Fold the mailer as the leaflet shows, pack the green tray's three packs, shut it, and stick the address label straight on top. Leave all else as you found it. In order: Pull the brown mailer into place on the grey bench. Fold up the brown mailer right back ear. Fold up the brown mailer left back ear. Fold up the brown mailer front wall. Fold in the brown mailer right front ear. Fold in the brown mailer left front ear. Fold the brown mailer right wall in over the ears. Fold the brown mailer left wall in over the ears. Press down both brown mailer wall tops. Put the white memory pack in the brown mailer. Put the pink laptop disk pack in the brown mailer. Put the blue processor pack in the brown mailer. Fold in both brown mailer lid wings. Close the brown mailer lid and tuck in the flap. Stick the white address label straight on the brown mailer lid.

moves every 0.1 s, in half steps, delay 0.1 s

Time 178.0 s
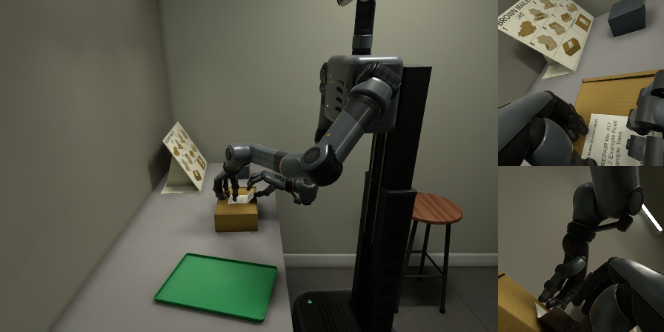C521 R500635533420557519443418506018t516527624i525563624m506561625r486562621e586599601 L479637529511599495566489426034t517477624i526428625m506425626r485429621e547576445

R500506498i500496500m500495500r500495500 L519496418m500504499
R498508498i500496500m500495500r500495500 L527506416m500504498e538478439
R496508499i500495500m500495500r500495500 L523518438m500503499
R494510499i500495500m500495500r500495500 L510530471
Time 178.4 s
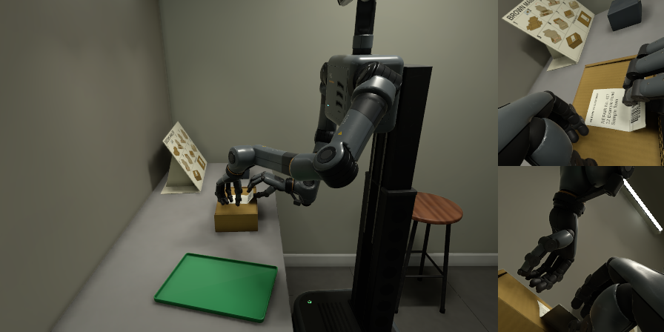C521 R500636533420557519443418506011t516529623i525558625m506555625r487556621e586599600 L483636513511599495567489426032t517477624i526429625m506428625r485429621e553572434

R494510501i500495500 L501528494
Rt501499501i500498500m500499500r500497500
Rt501502500i500499499m500500499r500496500 L500510500i500499500
Rt501506499i500498499m500499499
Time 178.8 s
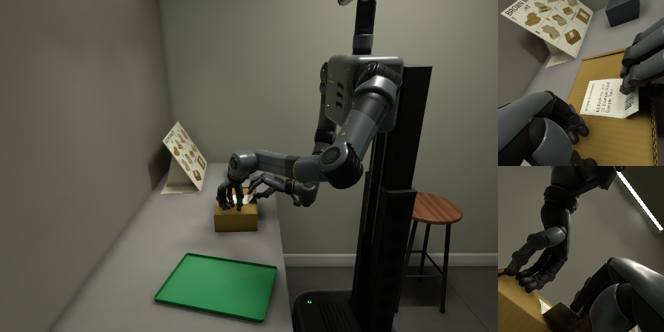C521 R500637533420557518443418506004t517532623i524553625m506551625r487551621e585599600 L484640512510599496567490426030t517477624i526431625m506431624r485429621e555572432

Rt501509498i500496498m500498499 Lm500498501
Rm500498499r500497499 Li500498500m500497501
Rt501509498i500496499m500496499
Rr500496498 Li500497500m500496501
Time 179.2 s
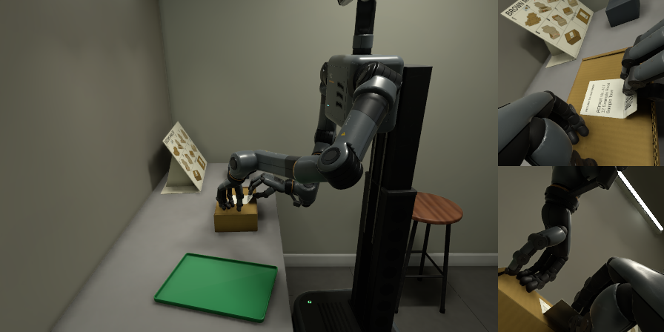C521 R500637533420557519443418506000t517534623i524550623m506551624r487551622e585599600 L484640512510599496567490426030t517477624i526431624m506431624r485429621e555572432

Rt501509498i500497500
R496492501i500497499 Lm500496502
R494476501t501510497m500496499 Lm500495502
R490464500t501510497i500497499r500498499 Li500497501
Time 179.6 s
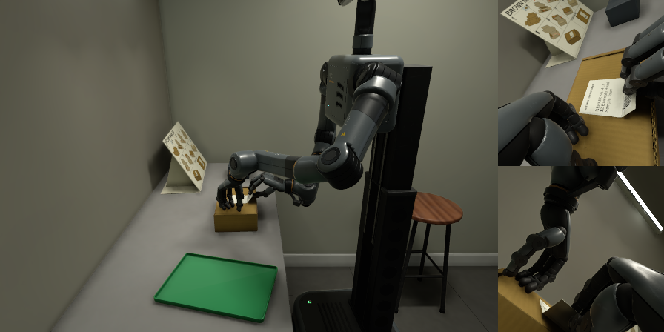C521 R499635533420557518443418506000t517535623i524548623m506550624r487549621e585599600 L484640512510599496567490426030t517477624i526430624m506431624r485429621e555572432

R484464500m500495498
R475466499i500496499
R473468500 Lm500494502
R473466498
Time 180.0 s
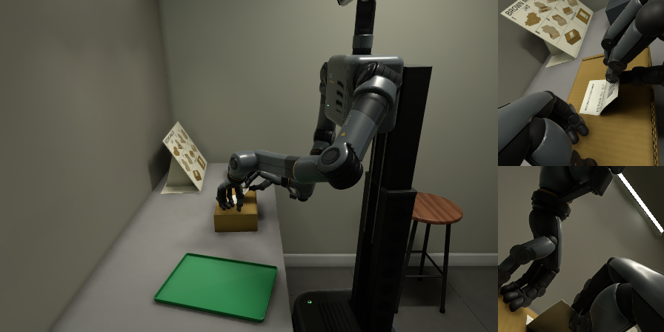C521 R495628533420557519443418506000t517535623i524548623m506549625r487548620e585599601 L484640512511599496567490426030t517477624i526430624m506431624r485429621e555572432

R473464498 Li500496501m500493503
R473468500i500495498m500495498
R473468500
R478476501
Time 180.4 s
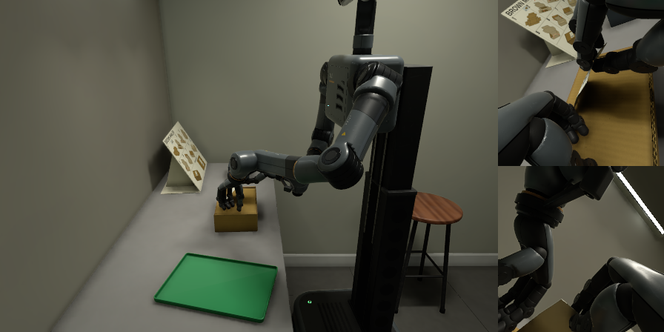C521 R490621533420557519443418506000t517536623i524549624m506548625r487548620e583599601 L484640512510599496567490426031t517477624i526429625m506430624r485429621e555572432

R488488501t501510497 Lm500493503
hold
hold
Lm500492503
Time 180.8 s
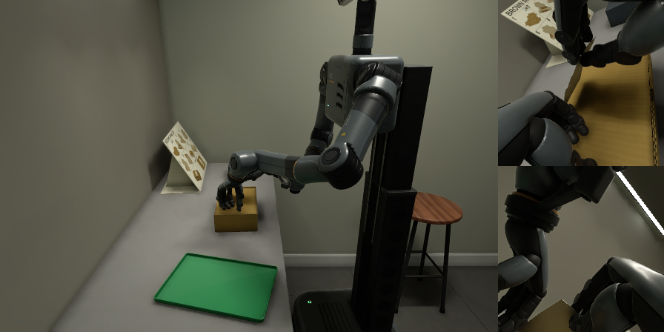C521 R488618533420557518443418506000t517536623i524549624m506548625r487548620e582599601 L484640512510599495567490426031t517477624i526429625m506430624r485429621e555572432

R494506499504494499500 L500506500
R486510501512484499500 L500496500
R484518501512482499500 L500486500m500492502
R490524502506490499500 L498480502i500502500
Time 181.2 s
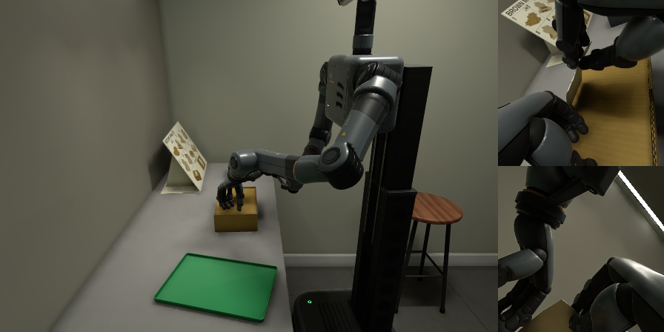C521 R486620533419556516443418498000t517536623i524549624m506548625r487548620e580598604 L484639511511599495567489426034t517477624i526427625m506426627r485429621e555572432

R506528501502496500500 L495478507m500502499
R524530499 L491480516i500502499m500506498
R534536499 L486482528m500506498
R533542501 L484484540
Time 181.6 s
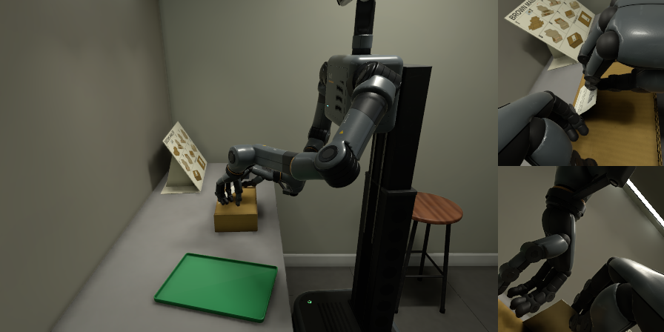C521 R489626533419556514443418495000t517536623i524549624m506548625r487548620e580598606 L483634514511599495567489426033t517477624i526429625m506427626r485429621e553571432

R527546502 L488490550
R521548502 L497500554m500501500
R516540500 L505510552
L507518543
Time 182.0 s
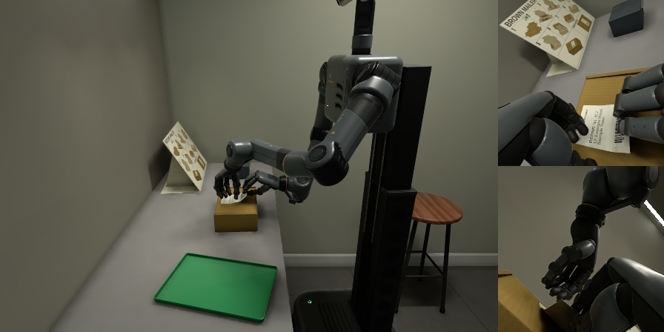C521 R494636533419556514443418495000t517536623i524549624m506548625r487548620e582598604 L481633524512599495566488426032t517477624i526429624m506429625r485429621e549573439

R502504500 L509520531
L505518515
L503516505
L502516500
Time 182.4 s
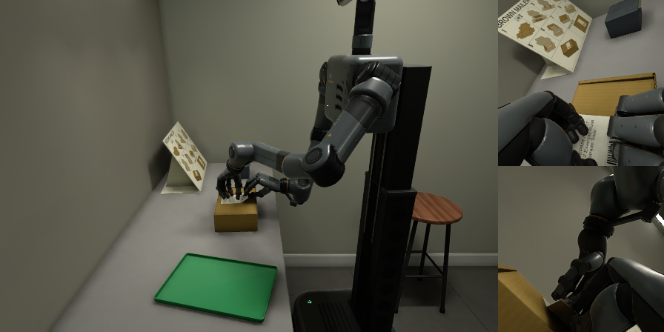C521 R495637533419556514443418495000t517536623i524549624m506548625r487548620e582599604 L482637530511599495566489426031t517477624i526429624m506429625r485429621e548576444

L502516500
L504516499
L504518499
L505522497
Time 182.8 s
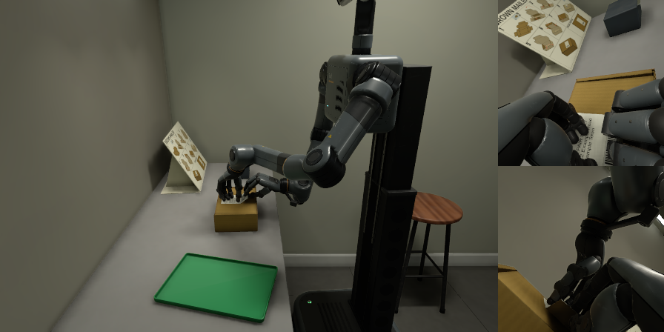C521 R495637533419556514443418495000t517536623i524549624m506548625r487548620e582598604 L482640530511599495566490426030t517477624i526430624m506431624r485429621e548577445

L507524496i500499501m500497501
Lm500496502
Lm500495502
hold
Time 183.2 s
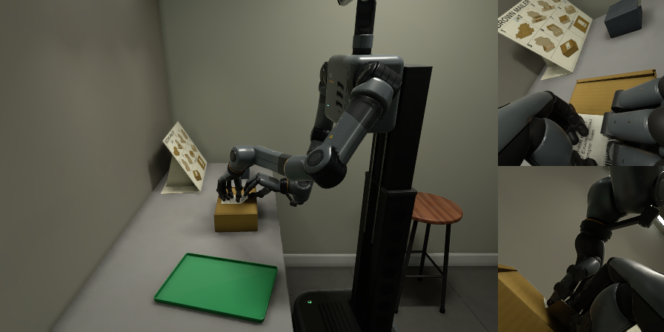C521 R495637533419556514443418495000t517536623i524549624m506548625r487548620e582598604 L482640530509600497567491426029t517477624i526431624m506432623r485429621e549577445

Li500497502m500494503
R500496500t501505499i500497499m500498499
R498494498t500501500i500499500m500499500 Li500496502m500493503
R496492499t500499500i500501500m500501500r500501500 Lm500492502
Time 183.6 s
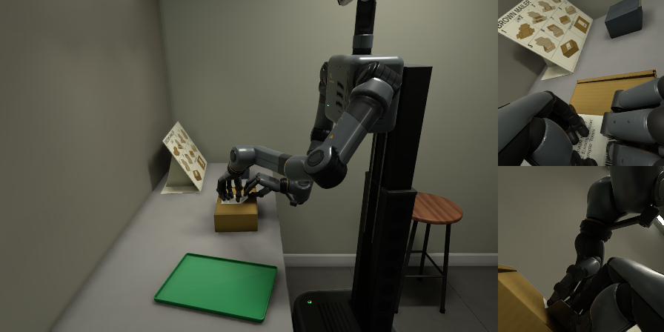C521 R495637533419556514443418495000t517535623i524549624m506548625r487548620e582598604 L482640530509600497567492426029t517477624i525432625m506432624r485429621e549577445

R494492499t500499500i500502500m500502500r500502500 Li500495501m500492502
R494492499t500498499i500504500m500503499r500503500 Lm500492502
R494492499t500498499m500504500r500504500 Li501494501m500492502
R500492500t500492499i501513501m500512500r499514501
